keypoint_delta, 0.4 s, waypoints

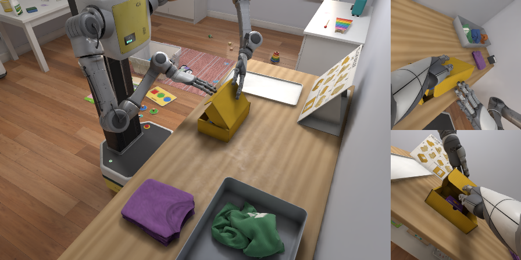R 1 775 1072, 32 94 -14, 86 -35 -36, 40, tips 30 105 101, 29 155 105, 5 167 108, -19 156 105. L 124 666 1067, -91 28 -30, -40 -51 76, 39, tips 30 -105 101, 29 -155 105, 5 -165 111, -17 -158 103. Base. Camera 1633, 0 68 73, 100 0 0

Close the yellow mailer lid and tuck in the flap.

R501540499502499499494503502t500500500m499498503 L489514506502501497498497504t500500500m500500500r496503504 B500500500
